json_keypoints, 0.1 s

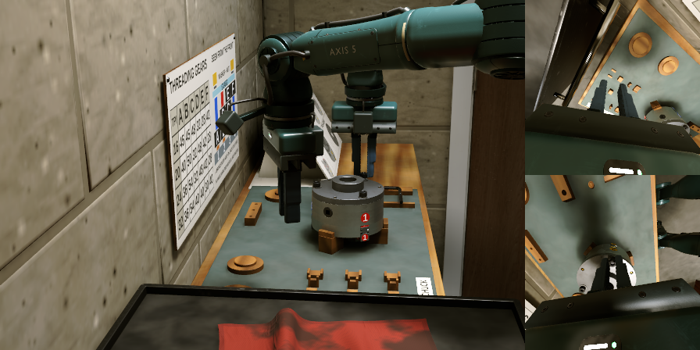R 435 -48 129, 0 -1 -100, -100 3 0, 12. L 527 280 168, 0 0 -100, 36 -93 0, 21. Base. Camera 406 1196 505, 16 -94 -30, -99 -16 -3
{"right": {"points": [435.8, -46.5, 249.4, 451.4, -48.4, 129.4, 419.3, -47.3, 129.5]}, "left": {"points": [527.6, 279.1, 288.4, 534.7, 260.6, 168.3, 520.1, 298.7, 168.5]}, "base": [0.0, 0.0, 0.000]}

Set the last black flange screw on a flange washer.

{"right": {"points": [435.8, -46.7, 249.8, 458.5, -48.7, 129.8, 412.1, -47.1, 129.9]}, "left": {"points": [527.2, 279.0, 288.5, 534.3, 260.5, 168.4, 519.8, 298.6, 168.6]}, "base": [-0.1, 0.1, 0.000]}
